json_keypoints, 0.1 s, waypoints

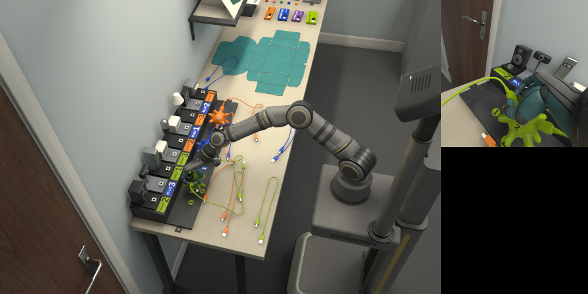R 649 130 97, -5 47 -88, 96 28 10, 3, tips 19 29 90, 15 51 92, 5 38 53. Base. Camera 180 1013 1491, 23 -60 -77, -96 -28 -7
{"arm": {"points": [654.6, 73.6, 202.9, 637.8, 126.8, 96.0, 660.0, 133.1, 98.2], "thumb": [18.7, 28.7, 90.4], "index": [15.1, 50.9, 92.0], "middle": [5.3, 38.0, 52.5]}, "base": [0.0, 0.0, 0.000]}

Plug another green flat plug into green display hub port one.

{"arm": {"points": [657.1, 58.4, 194.3, 639.4, 121.8, 93.5, 658.6, 127.2, 95.4], "thumb": [18.5, 52.3, 72.9], "index": [21.2, 27.3, 72.7], "middle": [5.3, 37.3, 54.0]}, "base": [0.1, -0.1, 0.000]}
